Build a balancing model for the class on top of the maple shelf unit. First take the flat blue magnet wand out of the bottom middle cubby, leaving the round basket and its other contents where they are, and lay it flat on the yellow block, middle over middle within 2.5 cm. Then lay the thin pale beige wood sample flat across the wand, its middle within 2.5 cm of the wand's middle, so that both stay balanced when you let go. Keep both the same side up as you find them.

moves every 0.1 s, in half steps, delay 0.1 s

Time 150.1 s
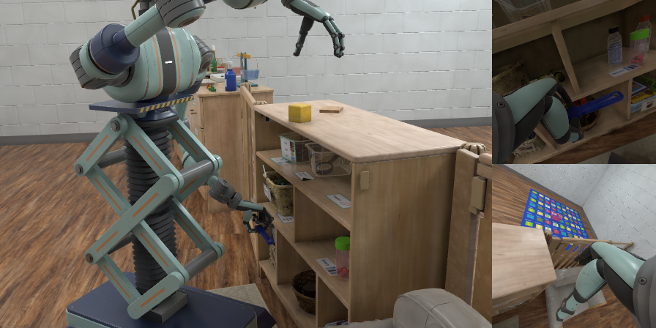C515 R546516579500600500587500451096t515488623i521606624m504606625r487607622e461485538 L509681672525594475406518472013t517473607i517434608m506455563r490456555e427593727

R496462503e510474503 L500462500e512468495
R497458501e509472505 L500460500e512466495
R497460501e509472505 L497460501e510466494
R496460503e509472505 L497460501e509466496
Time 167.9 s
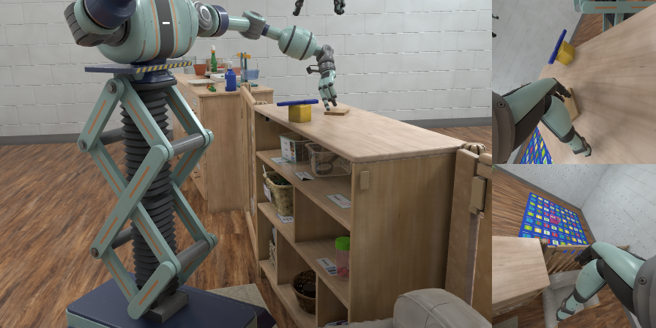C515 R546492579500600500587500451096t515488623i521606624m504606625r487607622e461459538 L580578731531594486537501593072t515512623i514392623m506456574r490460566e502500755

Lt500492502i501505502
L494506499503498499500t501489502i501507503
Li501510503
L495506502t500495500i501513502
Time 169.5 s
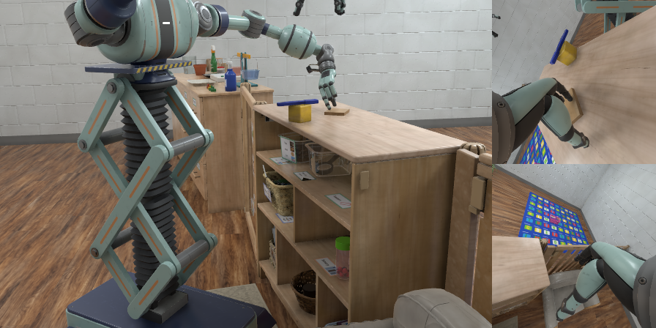C515 R546492579500600500587500451096t515488623i521606624m504606625r487607622e461459538 L580577730531594487536501593056t515501625i516404624m506456574r490460566e502499755

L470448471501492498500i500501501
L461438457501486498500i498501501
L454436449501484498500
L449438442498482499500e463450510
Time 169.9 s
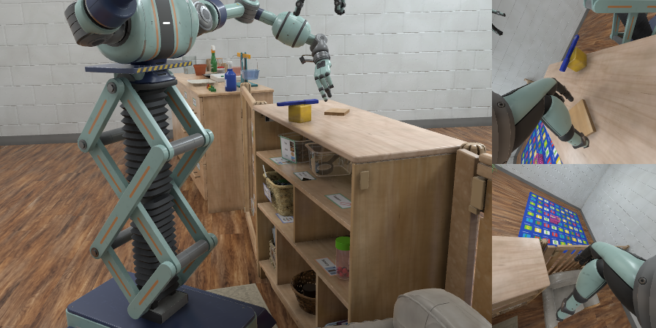C515 R546492580500600500587500451096t515488623i521606624m504606625r487607622e461459538 L574566723533594491528499596055t515501625i516405625m506456574r490460566e496485758

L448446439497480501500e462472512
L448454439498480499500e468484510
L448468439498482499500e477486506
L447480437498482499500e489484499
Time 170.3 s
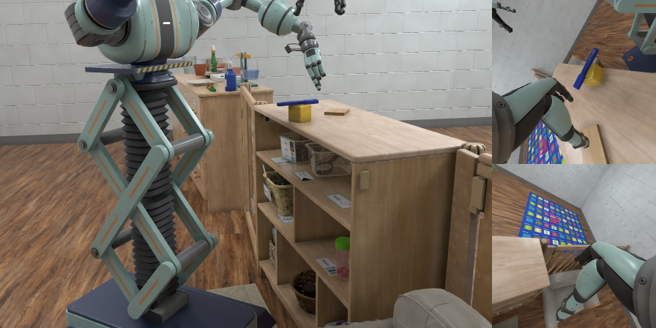C515 R546492580500600500587500451096t515488623i521606624m504606625r487607622e461459538 L563554710534594496512500599055t515501625i515405626m506456574r490460566e484472761

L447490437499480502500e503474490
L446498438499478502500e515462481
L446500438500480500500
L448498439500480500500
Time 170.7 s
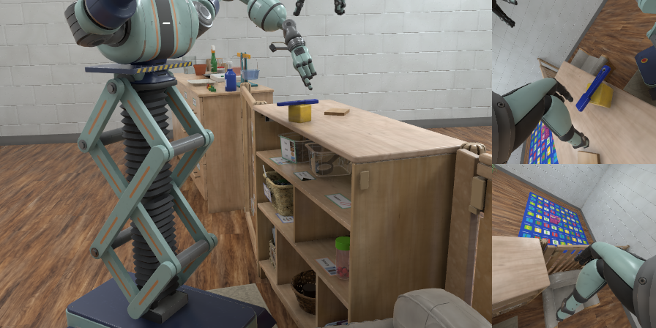C515 R546492579500600500587500451096t515488623i521606624m504606625r487607622e461459538 L552553695534594502496500600055t515501625i515405626m506456574r490460566e478464760

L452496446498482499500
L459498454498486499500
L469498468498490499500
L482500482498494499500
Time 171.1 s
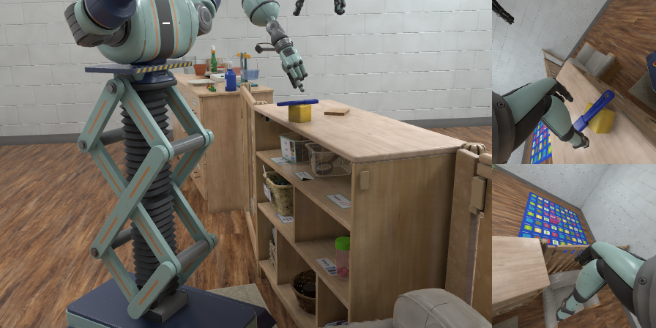C515 R546492579500600500587500451096t515488623i521606624m504606625r487607622e461459538 L542553683534594506482500598055t515501625i515405626m506456574r490460566e485446747

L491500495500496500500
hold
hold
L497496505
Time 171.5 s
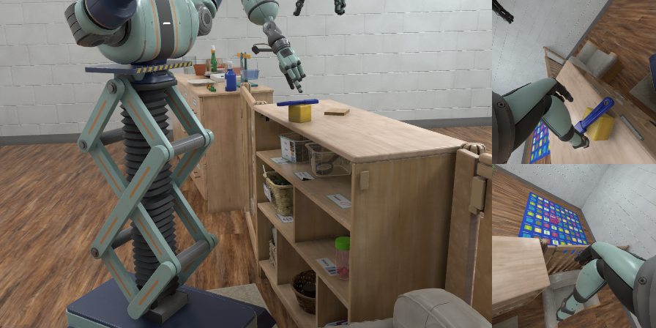C515 R546492579500600500587500451096t515488623i521606624m504606625r487607622e461459538 L541553681534594507480500598055t515501625i515405626m506456574r490460566e487444744

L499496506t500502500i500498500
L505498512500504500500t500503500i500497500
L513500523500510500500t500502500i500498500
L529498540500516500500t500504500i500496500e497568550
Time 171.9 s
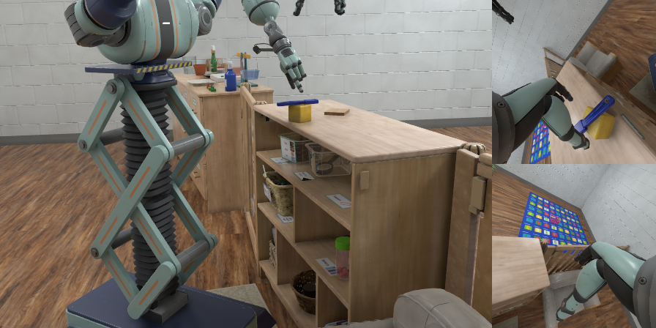C515 R546492579500600500587500451096t515488623i521606624m504606625r487607622e461459538 L542553682534594506483500599059t515503625i515403626m506456574r490460566e486446746

L541500555500522500500t500502500i500498500e493586557
L552502565500528500500t500505499i500496499
L560502571502532501500t500502500i500498500
L562502572502534501500t500505499i500495499
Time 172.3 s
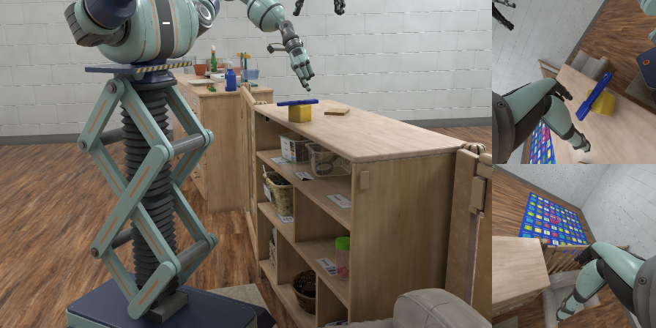C515 R546492580500600500587500451096t515488623i521606624m504606625r487607622e461459538 L555553696534594498505501600066t515508624i515398625m506456574r490460566e480468761

L560504571502534501500t500504499i500496499
L555512567502530501500
L552520561501526498500
L545532553501522498500
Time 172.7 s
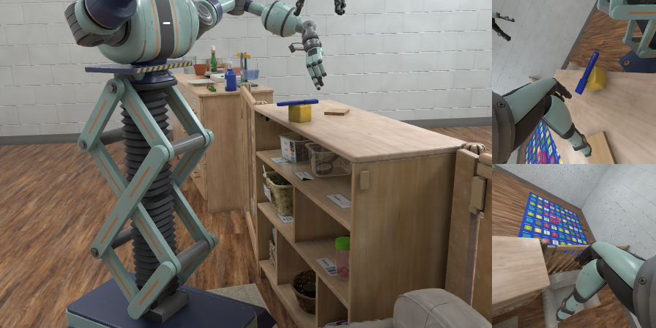C515 R546492579500600500587500451096t515488623i521606624m504606625r487607622e461459538 L566555708533594491525501597071t515512623i515395624m506456574r490460566e486477762

L537540546502518501500
L530542538502514501500
L525538531503512499500
L517526520501508498500
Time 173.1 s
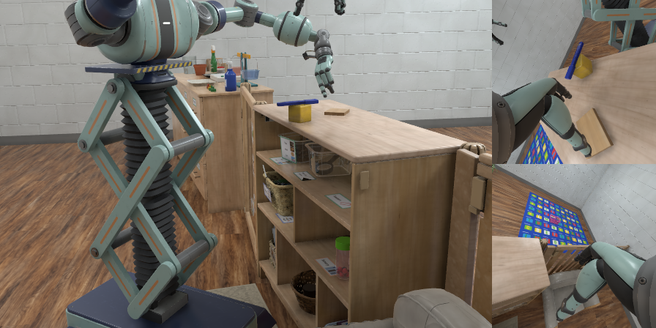C515 R546492579500600500587500451096t515488623i521606624m504606625r487607622e461459538 L575564717531594486538501592071t515512623i515395624m506456574r490460566e495489759

L507516513
hold
L496500503
hold
